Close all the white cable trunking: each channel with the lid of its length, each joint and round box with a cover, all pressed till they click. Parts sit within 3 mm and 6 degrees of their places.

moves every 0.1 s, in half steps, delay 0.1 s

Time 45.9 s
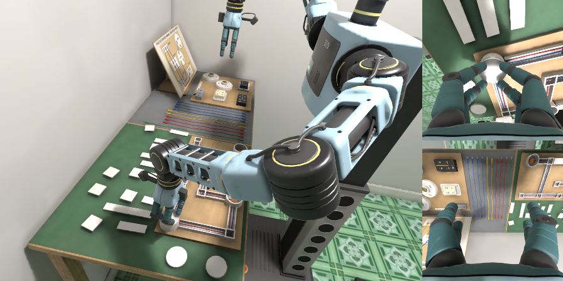C537 R529571495500600500483500401111t519434631i519566631m481566631r481434631e596500529 L489646354500600500543500590020t519519631i519483630m481483630r481517630e541556310

L503504501r500502501
L502510499t500501501
L502516499
L502522499i500499500
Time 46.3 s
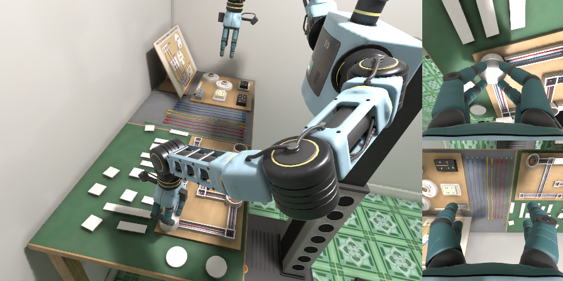C537 R529571495500600500483500401111t519434631i519566631m481566631r481434631e596500529 L489646354500600500543500590019t519518631i519483631m481482631r481517631e541556310

L502528499
Lt499500500
L501526497t499501500
Lr500502501
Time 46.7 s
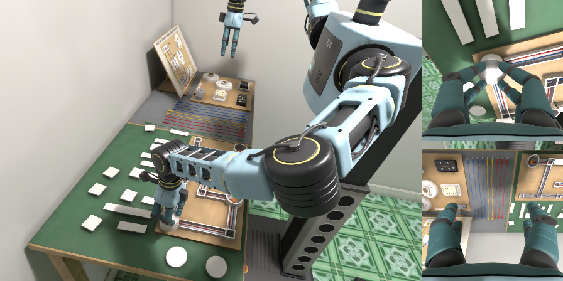C537 R530571495500600500483500401111t519434631i519566631m481566631r481434631e596500529 L489647355499600500543500590019t519517631i519482631m481482631r481517630e541557311

hold
Lt500501501r500503501
L498522496t500509501i500492501m500493501r500510501
L481500494500494500500t500510501i500491501m500491501r500512501
L459478493500486500500t500511501i500489501m500490501r500513501
L425468489500478500500t500510501i500489501m500490501r500512501
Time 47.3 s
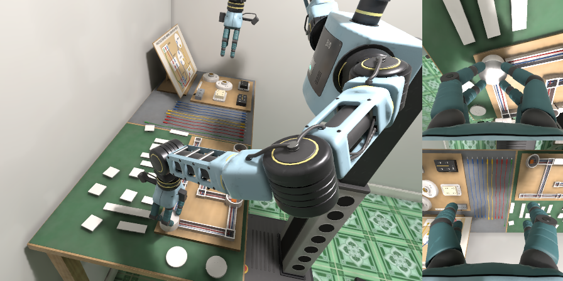C537 R530571495500600500483500401111t519434631i519566631m481566631r481434631e596500529 L487647354500600500541500591030t518524631i519478631m481478631r481523631e540557311

L405468486501472502500t500501500i500498500m500497500r500503500
L403482485501468502500t500497500i500502500m500501500r500497500
L410498486501468502500
L431514490498474501500m500502500
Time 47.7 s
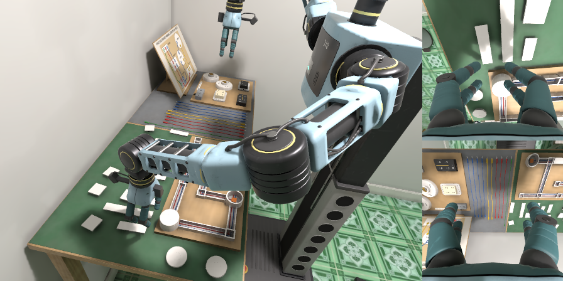C537 R529571495500600500483500401111t519434631i519566631m481566631r481434631e596500529 L471643352501600501525499597037t518527631i519473631m481473631r481528631e535557317

L452524492499480503500r500498500
L475522496499488503500
L492510498499494503500
hold
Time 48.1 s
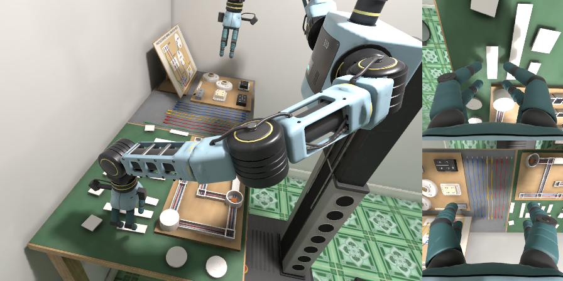C537 R529571495500600500483500401111t519434631i519566631m481566631r481434631e596500529 L463646350501600501514499599034t518525631i519475631m481474631r481525631e530561327

hold
hold
L502524499
L502546499
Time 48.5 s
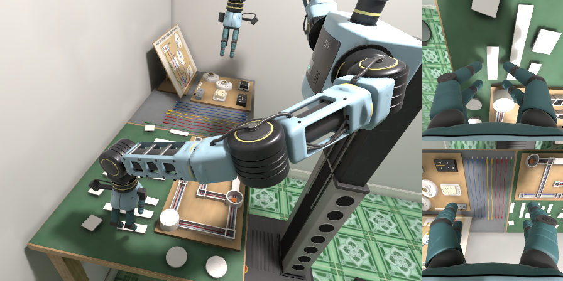C537 R529571495500600500483500401111t519434631i519566631m481566631r481434631e596500529 L463646350500600500513500599034t518525631i519475631m481474631r481525631e530561327

L503556501
L503548501
L504536500
L502524499
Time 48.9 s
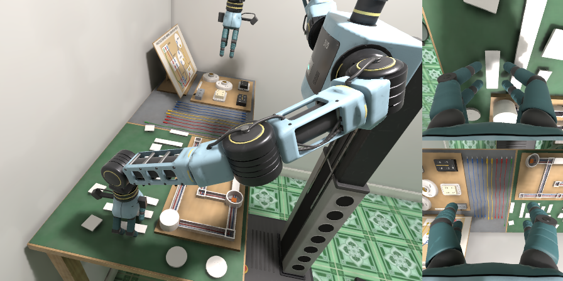C537 R529571495500600500483500401111t519434631i519566631m481566631r481434631e596500529 L463655350500600500513500599034t518525631i519475631m481474631r481525631e529565332

hold
L502504499
hold
Lt500495500i500505500m500505500r500495500
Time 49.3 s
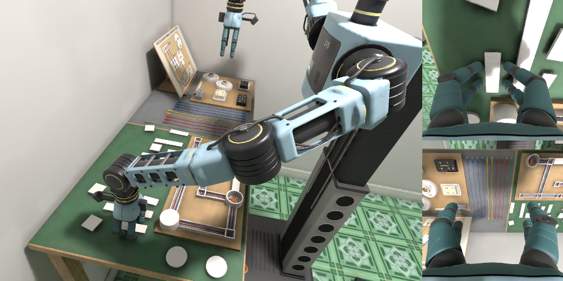C537 R530571495500600500483500401111t519434631i519566631m481566631r481434631e596500529 L463657350500600500513500599034t518525631i519475631m481475631r481525631e529567334

hold
Lt500495500i500505500r500495500
Lt500495500i500505500m500505500r500495500
Lt500495500i500505500m500505500r500495500
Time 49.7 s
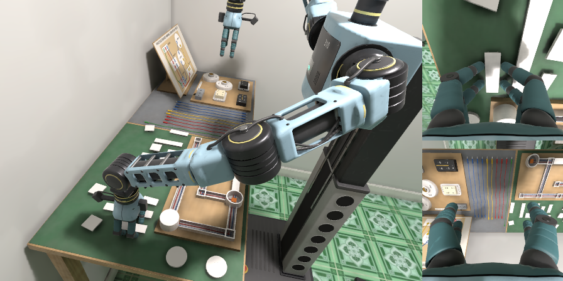C537 R529571495500600500483500401111t519434631i519566631m481566631r481434631e596500529 L463657350500600500513500599026t518521631i519479631m481478631r481521631e529567334

Lt500495500i500505500m500505500r500495500
Lt500498500i500502500m500501500r500499500
Lt500489496i500517494m500516494r500485494
L504502498t500481491i500529485m500528486r500473486
L502488499t500480491i500531484m500530485r500471485
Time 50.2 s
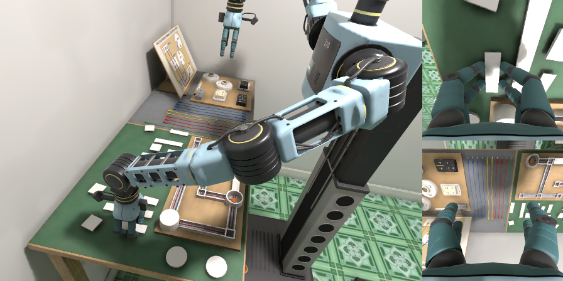C537 R529571495500600500483500401111t519434631i519566631m481566631r481434631e596500529 L463657350500600500513500599021t518518631i519481632m481481631r481518631e529567334

L503470501t500483492i500528486m500527487r500474487
L507444501500494500500i500528486
L514428501500486500500
L526428502500472500500t500482492i500529485m500528486r500473486
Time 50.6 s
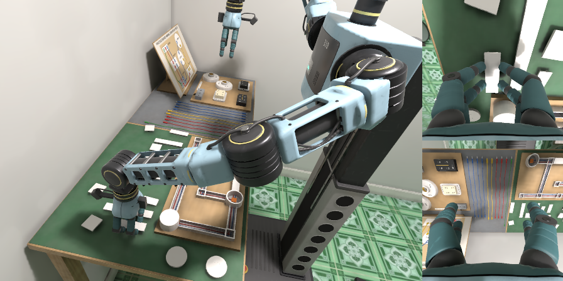C537 R529571495500600500483500401111t519434631i519566631m481566631r481434631e596500529 L463653350500600500513500599019t518517630i519482631m481482631r481517630e529564331

L540440503502462499500i500531484m500529485r500472485e517462447
L558464507502456499500t500481492i500532483m500530485r500471485e523468446
L571482509501454497500
L583494509501454497500
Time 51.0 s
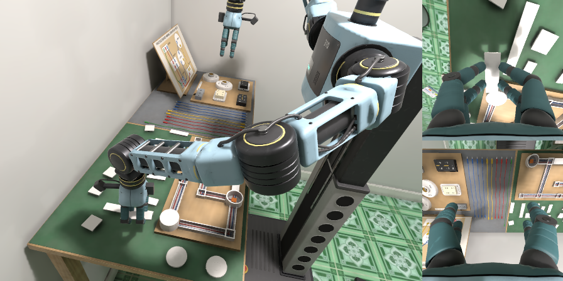C537 R529571495500600500483500401111t519434631i519566631m481566631r481434631e596500529 L468643351499600500493500600019t518517630i519482631m481482631r481517630e533557320

L587498509501454497500
L593500511501454497500
L593500511501454497500
L591500512502454499500
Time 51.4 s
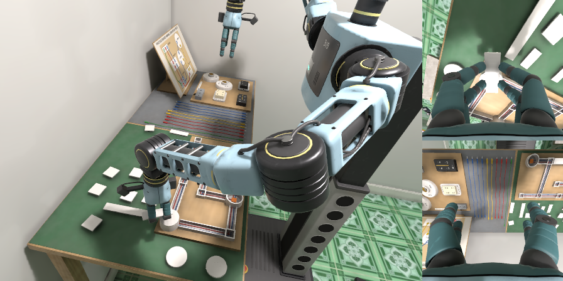C537 R529571495500600500483500401111t519434631i519566631m481566631r481434631e596500529 L483642353499600500466500594019t518517630i519482631m481482631r481517630e539555311

L591500512502454499500
L591500512501454497500
L591500512501454497500
L590500510499454498500
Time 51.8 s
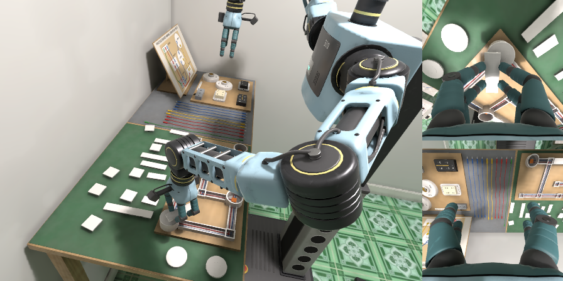C537 R529571495500600500483500401111t519434631i519566631m481566631r481434631e596500529 L498642355499600500441499581019t518517630i519482631m481482631r481517630e547554305

L590500510499454498500
L590500510501456497500
L589500513502456499500
L589500513502456499500
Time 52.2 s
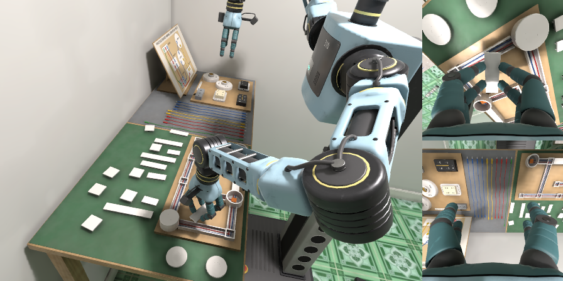C537 R529571495500600500483500401111t519434631i519566631m481566631r481434631e596500529 L514642357499600500421500561018t518517630i519482631m481482631r481517630e553553300

L586500512500454500500
L578502509499454498500
L567508509499456498500
L549516505501462497500
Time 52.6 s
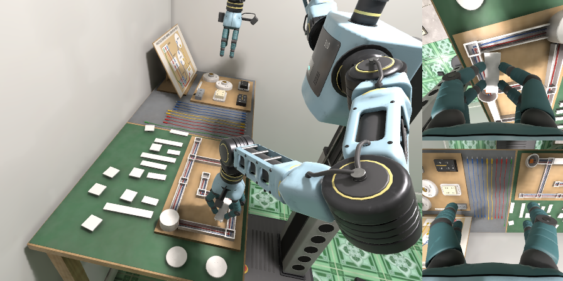C537 R529571495500600500483500401111t519434631i519566631m481566631r481434631e596500529 L529642359499600500407499537018t518517630i519482631m481482631r481517630e558553297

L531520503502472499500
L517514502502484499500
hold
L504502500
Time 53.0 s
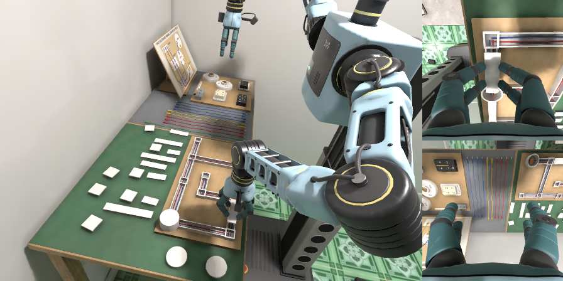C537 R529571495500600500483500401111t519434631i519566631m481566631r481434631e596500529 L535645360500600500402500519018t518517630i519482631m481482631r481517630e560554297

hold
hold
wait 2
L500508500500498500500
L500516500
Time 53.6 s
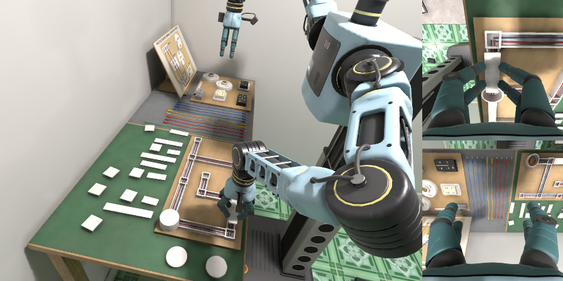C537 R529571495500600500483500401111t519434631i519566631m481566631r481434631e596500529 L536646360500600501402500518018t518517630i519482631m481482631r481517630e560554297

L500524500
L500524500t500482493
L502522499e488504507
L502518499
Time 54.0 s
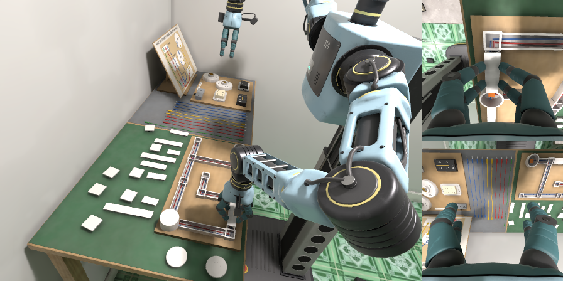C537 R529571495500600500483500401111t519434631i519566631m481566631r481434631e596500529 L535650360500600501402500517019t518517630i519482631m481482631r481517630e558556298

L502516499
L503514501i500531484m500529486r500472486
L503512501
hold
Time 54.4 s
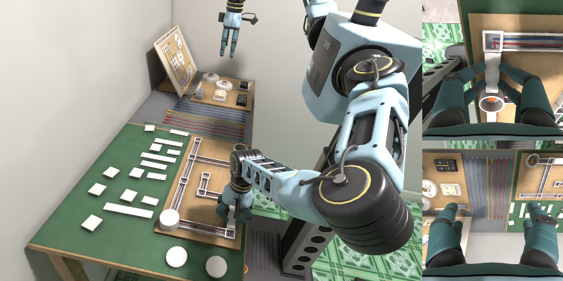C537 R529571495500600500483500401111t519434631i519566631m481566631r481434631e596500529 L535652360500600500402500517019t518517630i519482631m481482631r481517630e557556299

Lt500483493i500530484m500528486r500473486
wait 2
L502512499
L502520499t500482492m500529485r500472485
L502522499
L501524497t500480491r500471485
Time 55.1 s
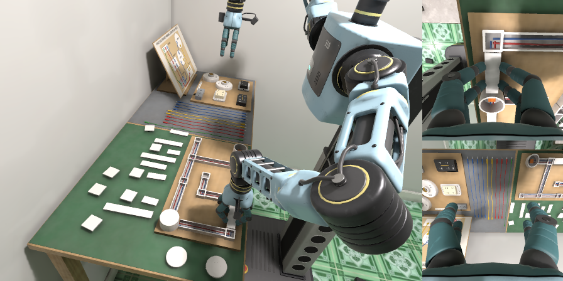C537 R530571495500600500483500401111t519434631i519566631m481566631r481434631e596500529 L535653360500600500402500517018t518517630i519483630m481482630r481517630e556557299

L501524497t500479490i500532483m500531483r500469483
L501520497t500477489i500535480m500534481r500466480
L501506497t500476489i500536479m500535480r500465480
L501490497t500476488i500537478m500536479r500464478
L502488499
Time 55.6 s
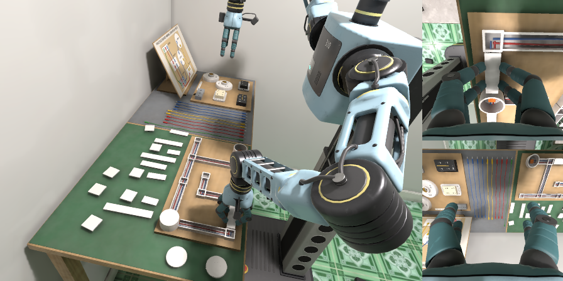C537 R530571495500600500483500401111t519434631i519566631m481566631r481434631e596500529 L535653360500600500402500517018t518517630i519483630m481482630r481516630e556557299

L502490499
hold
hold
hold
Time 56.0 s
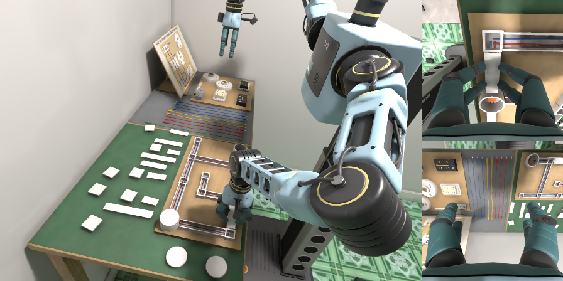C537 R529571495500600500483500401111t519434631i519566631m481566631r481434631e596500529 L535653360501600501402500517018t518517630i519482630m481482630r481516630e557557299

L502494499t500481492i500529485m500529486r500472486
L502496499t500494498i500511497m500510497r500490497
Lt500501500i500499500m500499500r500501500
L502492499
L501478497498500501500t500502500i500498500m500498500r500502500
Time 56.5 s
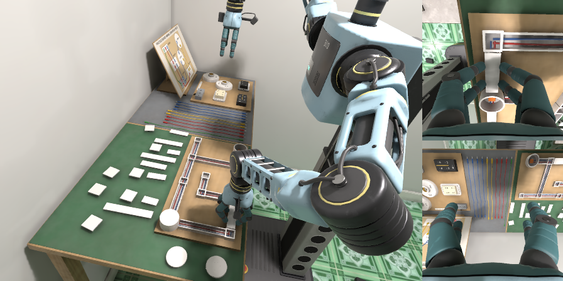C537 R529571495500600500483500401111t519434631i519566631m481566631r481434631e596500529 L535652360500600501402500517022t518519630i519481631m481480631r481518631e557556299

L499460494498504501500t500503500i500496500m500496500r500503500
L493452479498516501500t500515501i500485500m500485500r500516500
L487452459500526500500t500515501
L476466431500534500500i500489500r500512500
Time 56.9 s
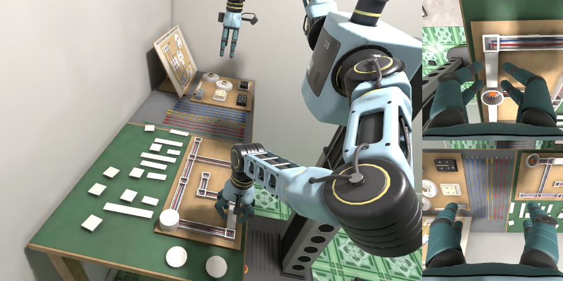C537 R529571495500600500483500401111t519434631i519566631m481566631r481434631e596500529 L534646358500600500403500523039t518527631i519473631m481472631r481526631e559554297

L469478410500536500500r500506500
L463490390500538500500
L461498384500538500500
L464504392500538500500
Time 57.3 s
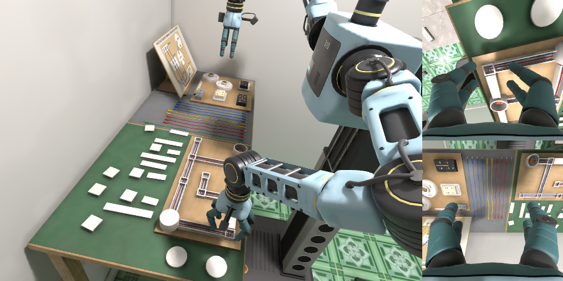C537 R529571495500600500483500401111t519434631i519566631m481566631r481434631e596500529 L529642342500600500410500544053t518535631i519465631m481465631r481535631e569547292

L469510410498536501500
L478518435498530501500
L486524458498524501500
L495518478
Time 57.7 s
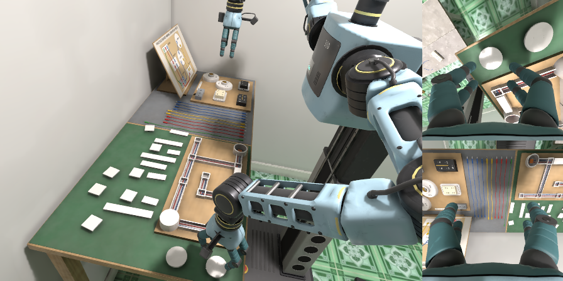C537 R529571495500600500483500401111t519434631i519566631m481566631r481434631e596500529 L523644327500600500421500561054t518535631i519465631m481465631r481535631e574544291

L498508492
hold
hold
L503522501
L504544500500502500500
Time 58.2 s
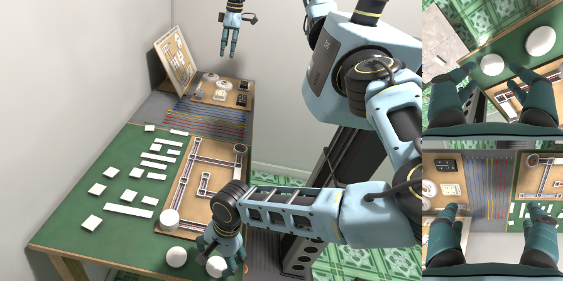C537 R529571495500600500483500401111t519434631i519566631m481566631r481434631e596500529 L523646325500600500423500564054t518535631i519465631m481465631r481535631e573544291

L504554500
L502546499
L502534499
L503524501
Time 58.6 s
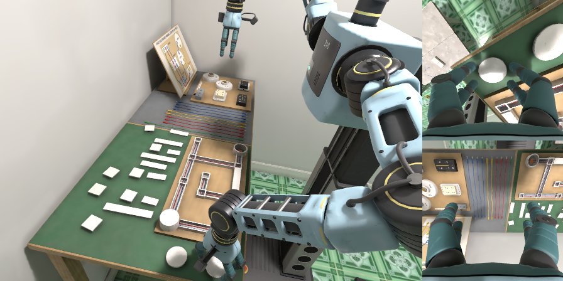C537 R529571495500600500483500401111t519434631i519566631m481566631r481434631e596500529 L523654325500600500424500565054t518535631i519465631m481465631r481535631e569548292

L503514501
hold
hold
Lt501495500i500505500m500505500r500495500
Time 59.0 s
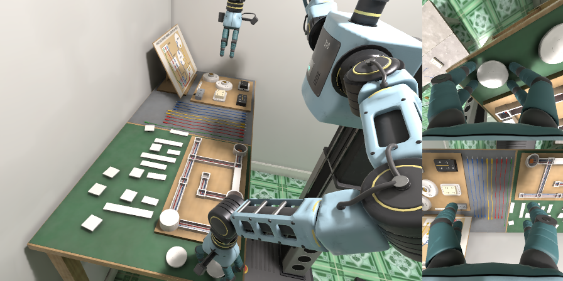C537 R529571495500600500483500401111t519434631i519566631m481566631r481434631e596500529 L523657325500600500424500565053t518535631i519465631m481465631r481535631e568549293

hold
Lt500495500
Lt500495500i500505500m500505500r500495500
Li500505500r500495500
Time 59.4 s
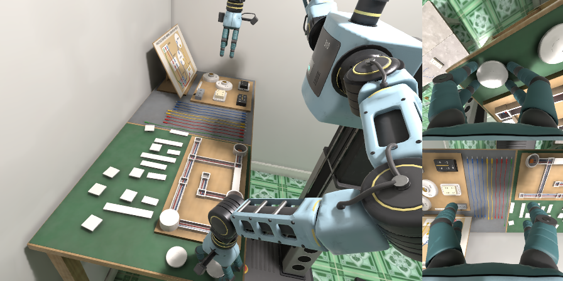C537 R529571495500600500483500401111t519434631i519566631m481566631r481434631e596500529 L523657325500600500424500565046t519531631i519468631m481469631r481531631e568549293

Lt500499500i500502500m500501500r500499500
Lt500496499i500506499m500506499r500494499
Lt500492498i500512497m500513497r500488497
L502498499t500489497i500517496m500518496r500484496
L503486501
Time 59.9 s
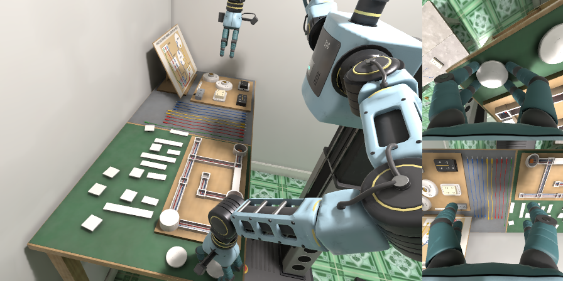C537 R529571495500600500483500401111t519434631i519566631m481566631r481434631e596500529 L523657325500600500424500565041t519528631i519471631m481471631r481528631e568549293

L501468502i500514497m500516496
L503444505
L507430512500504500500
L512430530500508500500
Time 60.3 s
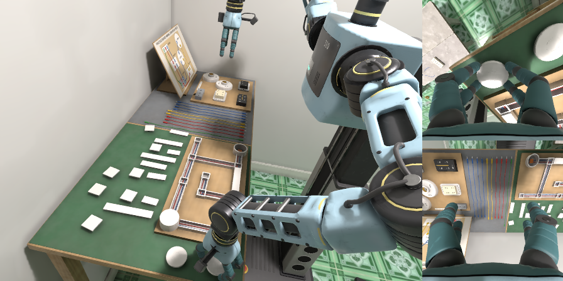C537 R529571495500600500483500401111t519434631i519566631m481566631r481434631e596500529 L523653325500600500424500565039t519527630i519472631m481472631r481527630e570547292

L517442548500510500500
L522464570500512500500
L527484586500512500500
L532496599500512500500
